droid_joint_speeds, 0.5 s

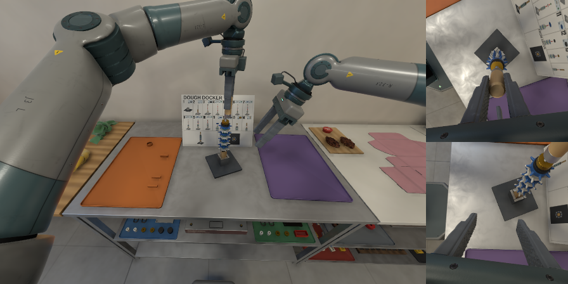R joints 111 49 -99 110 -65 69 -24, 571 -158 258, 6 42 -91, 99 -12 0, 74. L joints 115 3 -95 63 -67 98 136, 657 -45 347, 0 0 -100, 97 -26 0, 26. Torso joints 703. Base. Head 1 40. Camera 142 0 588, 77 2 -64, 2 -100 0

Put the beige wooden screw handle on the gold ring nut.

[0.00, 0.00, 0.00, 0.00, 0.00, 0.00, 0.00, 0.42, 0.00, 0.02, 0.00, 0.01, 0.00, 0.00, -0.01, 0.86, 0.000, 0.000, 0.000, 0.000, 0.00, 0.00]
